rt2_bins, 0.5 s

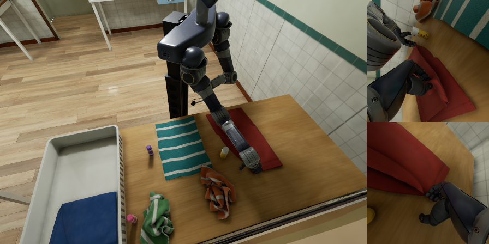R 498 -381 829, -16 -13 -98, 74 63 -21, 53, tips 15 13 124, 21 81 125, 4 81 125, -13 81 121, -28 83 109. L 248 -129 852, 35 30 -89, -65 76 0, 0, tips 13 -39 124, 17 -54 126, 4 -54 126, -12 -47 122, -27 -49 109. Base. Camera 328 -838 1733, -26 54 -80, 91 42 -1

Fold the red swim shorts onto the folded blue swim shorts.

0 128 128 128 128 128 128 115 128 128 128 128 128 128 128 128 128 128 128 128 128 128 128 123 132 123 128 127 128 56 125 183 140 129 83 134 127 90 131 128 95 129 127 95 128 128 128 128
